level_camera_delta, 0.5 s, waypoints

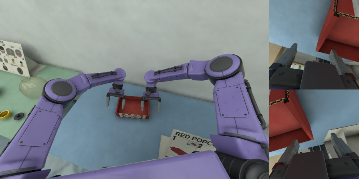R 105 599 299, 1 79 -62, 98 -12 -13, 94. L -132 601 327, -16 79 -60, 99 11 -12, 94. Base. Head -8 52. Camera 687, 0 79 61, 100 0 0

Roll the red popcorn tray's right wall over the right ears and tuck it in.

R517436473519502511501 L477436478515498485500 B500500500 E501500
